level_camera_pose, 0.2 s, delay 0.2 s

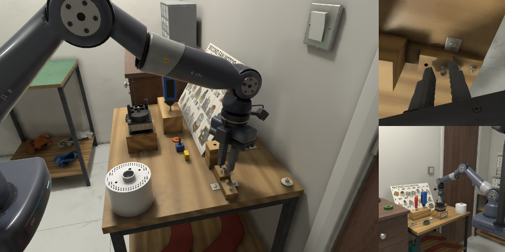R 93 407 505, -10 99 -9, 66 0 -75, 21. Base. Camera 468, -1 50 87, 100 1 0
R523602376490599491566500425021 B500500500

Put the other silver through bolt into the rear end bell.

R523603376490599492566500425021
